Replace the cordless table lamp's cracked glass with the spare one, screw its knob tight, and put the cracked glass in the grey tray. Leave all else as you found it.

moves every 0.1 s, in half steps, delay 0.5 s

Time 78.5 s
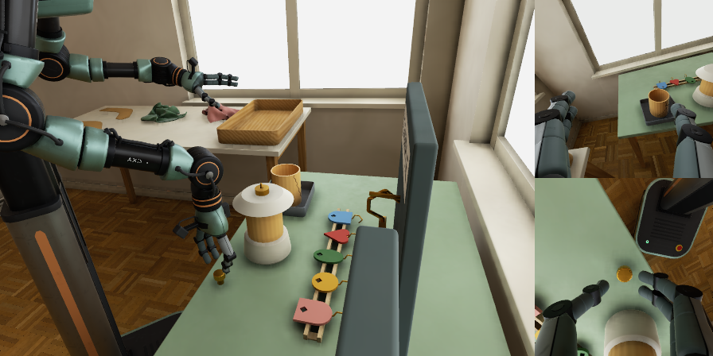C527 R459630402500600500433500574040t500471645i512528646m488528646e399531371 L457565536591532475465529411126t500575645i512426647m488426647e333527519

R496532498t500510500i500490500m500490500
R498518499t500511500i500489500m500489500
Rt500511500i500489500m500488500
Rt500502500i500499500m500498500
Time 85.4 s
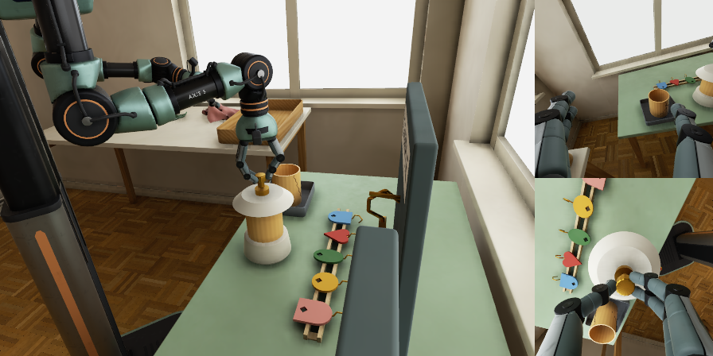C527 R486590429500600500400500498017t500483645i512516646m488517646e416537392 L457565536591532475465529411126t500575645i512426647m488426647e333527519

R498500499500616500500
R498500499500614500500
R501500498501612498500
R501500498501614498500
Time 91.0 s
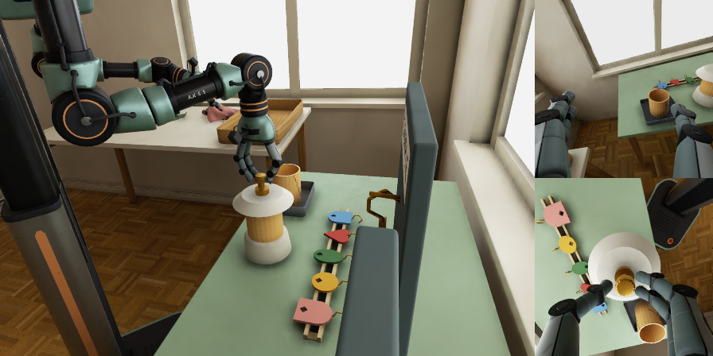C527 R486591429500600500411500545030t500476645i512524646m488523647e416537392 L457565536591532475465529411126t500575645i512426647m488426647e333527519

Rt500515493i500492496
R496498498500508500500t500513495i500493498
R497498496500546500500t500511496i500494499m500490497
R497498496500590500500
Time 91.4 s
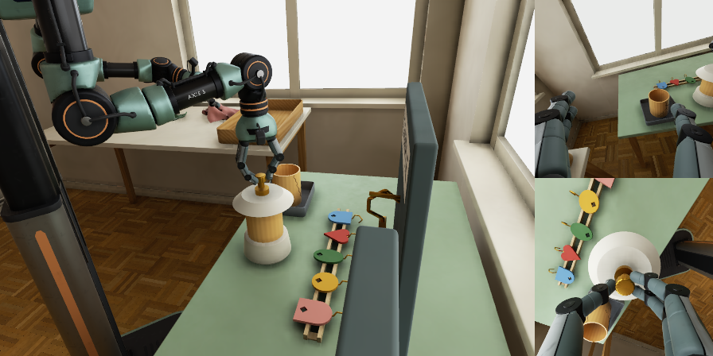C527 R486590429500600500403500476019t500481646i512517647m488518648e415537392 L457565536591532475465529411126t500575645i512426647m488426647e333527519

R497498496500612500500
R497498496500614500500t500513495i500493497m500489496
R497498496500614500500t500514495i500492497m500488496
R497498496500616500500t500516493i500491496m500486495
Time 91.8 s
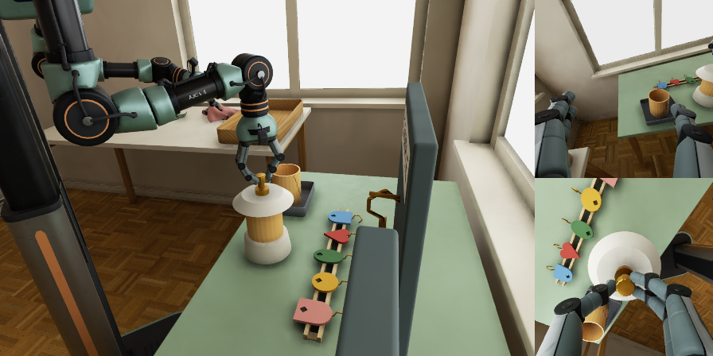C527 R486591429500600500403500476017t500483645i512516645m488518646e416537392 L457565536591532475465529411126t500575645i512426647m488426647e333527519

R497498496501614498500t500515494i500491497
R497498496501614498500
R499498497500614500500
R499498497500616500500
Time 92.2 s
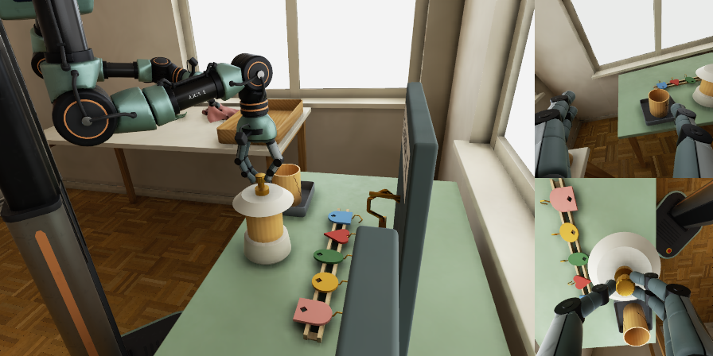C527 R486591429500600500411500545017t500482645i512516646m488518646e416537392 L457565536591532475465529411126t500575645i512426647m488426647e333527519

R499498497500616500500
R499498497500616500500
R499496497500616500500
R499496497500616500500
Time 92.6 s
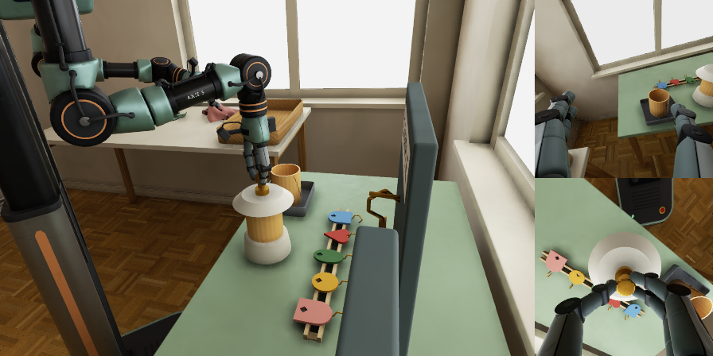C527 R485591429500600500474500597017t500483645i512516646m488518646e415537391 L457565536591532475465529411126t500575645i512426647m488426647e333527519

R499498497500614500500
R500498496500614500500
R500496496500616500500
R500496496500616500500
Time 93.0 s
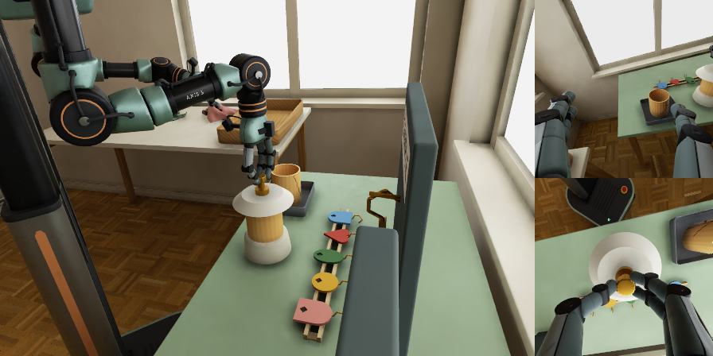C527 R485591429500600500554500584017t500483645i512516646m488518646e415537392 L457565536591532475465529411126t500575645i512426647m488426647e333527519

R500498496500616500500
R500498496500614500500
R498496495500616500500
R498496495500614500500
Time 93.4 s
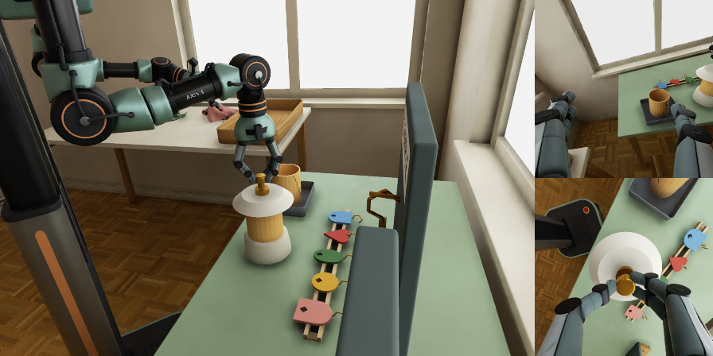C527 R485591429500600500599500517017t500483645i512516646m488518646e415537392 L457565536591532475465529411126t500575645i512426647m488426647e333527519

R498498495500616500500
R498498495500616500500
R498496495499616502500
R498496495499614502500
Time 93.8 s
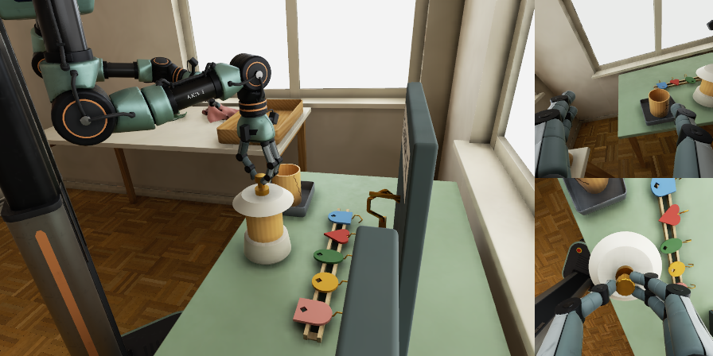C527 R485591430500600500578500437017t500483645i512516646m488517646e415537392 L457565536591532475465529411126t500575645i512426647m488426647e333527519

R498498495500616500500
R497496496500610500500t500512495i500494498m500490497
R497496496500568500500t500504498i500498499m500497499
Rt500499500i500501500m500501500
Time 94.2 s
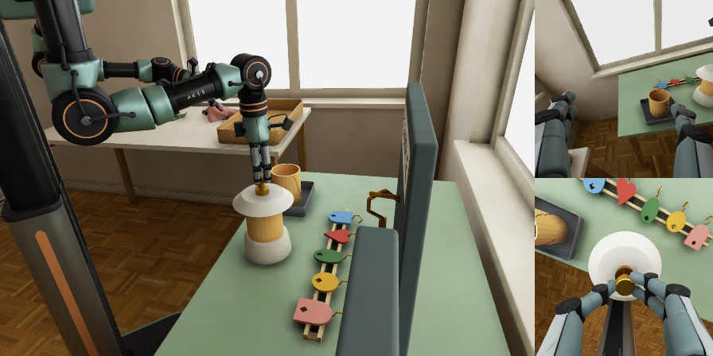C527 R486591430501600500506500400017t500482645i512516646m488517646e415537392 L457565536591532475465529411126t500575645i512426647m488426647e333527519

R498498499t500498500i500502500m500502500
R497498501500490500500t500497500i500504500m500503500
R497500501500452500500t500496500i500505500m500504500
R497500501500412500500t500496500i500506500m500504500
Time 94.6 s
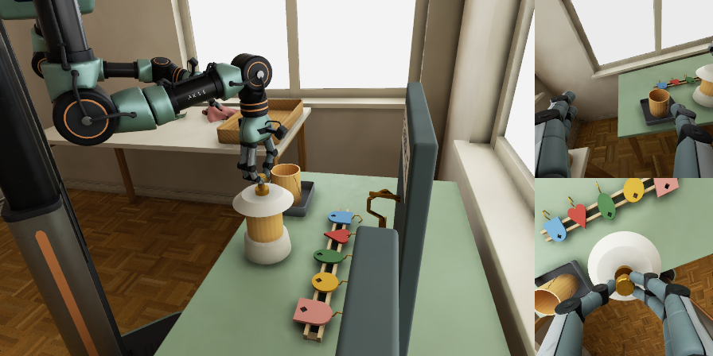C527 R486591429500600500432500427017t500482645i512516646m488517646e415537392 L457565536591532475465529411126t500575645i512426647m488426647e333527519

R498500499500390500500
R498498499500386500500m500502500
R496498498500386500500
R496498498500384500500i500500501
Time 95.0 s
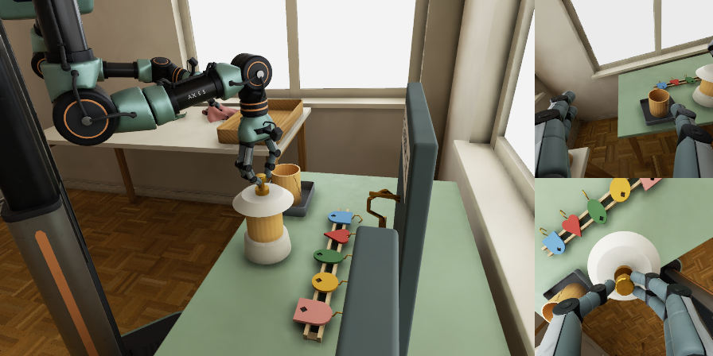C527 R486591429500600500426500433022t500479646i512518646m488519647e415537393 L457565536591532475465529411126t500575645i512426647m488426647e333527519

R497498496500384500500
R497498496500386500500
R497498496500384500500
R497500496500386500500
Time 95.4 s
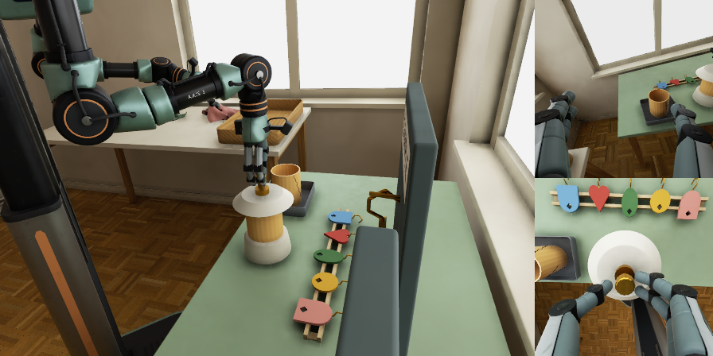C527 R486591430500600500488500401030t500476646i512523646m488523647e415537393 L457565536591532475465529411126t500575645i512426647m488426647e333527519

R497500496500384500500
R497498496500386500500
R499498497500382500500
R499498497500384500500
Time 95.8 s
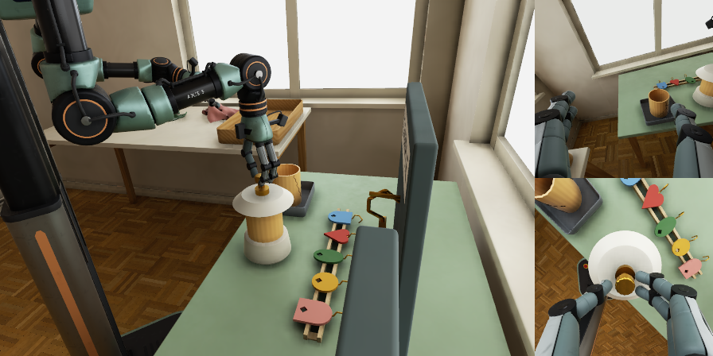C527 R485591430500600500566500424031t500475646i512523647m488523647e415537393 L457565536591532475465529411126t500575645i512426647m488426647e333527519

R499498497500386500500
R499498497500386500500
R499500497500384500500
R499500497500384500500
